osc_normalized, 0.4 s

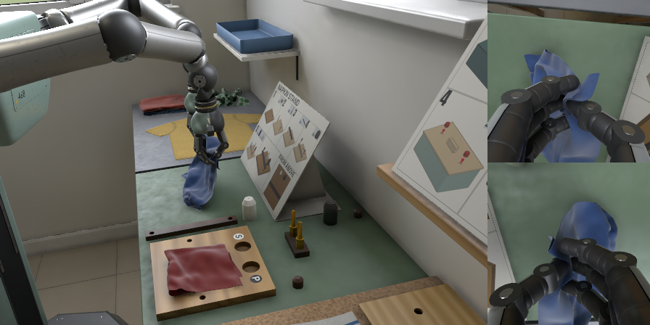R 550 78 139, 0 1 -100, -98 -21 0, 0, tips 0 -10 145, 23 -1 144, 0 7 148, -23 -4 144. L 516 264 139, 1 0 -100, 98 21 1, 0, tips 0 7 144, 23 0 145, 0 -9 148, -23 -1 145. Base. Camera 635 -1060 662, 0 90 -43, 100 -3 -6

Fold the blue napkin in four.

[-0.273, -0.082, 0.372, 0.000, 0.000, 0.000, 1.00, 0.000, 0.000, 0.000, 0.000, 0.000, 0.000, 0.000, 0.000, 0.000, 0.000, 0.000, 0.000, -0.276, -0.058, 0.369, 0.000, 0.000, 0.000, 1.00, 0.000, 0.000, 0.000, 0.000, 0.000, 0.000, 0.000, 0.000, 0.000, 0.000, 0.000, 0.000, 0.000, 0.000, 0.000]
